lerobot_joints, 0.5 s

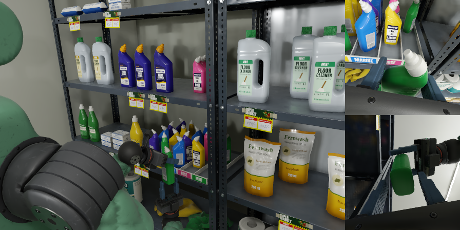R joints 21 17 -44 78 27 96 22, 701 -102 30, 0 0 100, -85 53 0, 55. L joints 20 3 -37 122 -3 -74 18, 718 -109 130, 82 -37 -43, -41 -91 0, 55. Torso joints 693. Base. Camera -236 -583 642, 86 41 -29, 41 -91 -6
{"right_j1.pos": 21.5, "right_j2.pos": 17.2, "right_j3.pos": -43.6, "right_j4.pos": 78.5, "right_j5.pos": 26.9, "right_j6.pos": 96.3, "right_j7.pos": 21.5, "right_grip.pos": 50, "left_j1.pos": 20.3, "left_j2.pos": 2.7, "left_j3.pos": -37.0, "left_j4.pos": 122.3, "left_j5.pos": -3.1, "left_j6.pos": -74.4, "left_j7.pos": 18.1, "left_grip.pos": 50, "t1.pos": 693.3, "forward.pos": 0.0, "left.pos": 0.0, "turn_left.pos": 0.0}

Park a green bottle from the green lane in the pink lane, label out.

{"right_j1.pos": 22.0, "right_j2.pos": 18.6, "right_j3.pos": -43.6, "right_j4.pos": 82.8, "right_j5.pos": 28.1, "right_j6.pos": 92.7, "right_j7.pos": 20.1, "right_grip.pos": 50, "left_j1.pos": 20.3, "left_j2.pos": 2.8, "left_j3.pos": -37.0, "left_j4.pos": 122.3, "left_j5.pos": -3.1, "left_j6.pos": -74.4, "left_j7.pos": 18.1, "left_grip.pos": 42, "t1.pos": 693.7, "forward.pos": -0.1, "left.pos": 0.0, "turn_left.pos": 0.0}
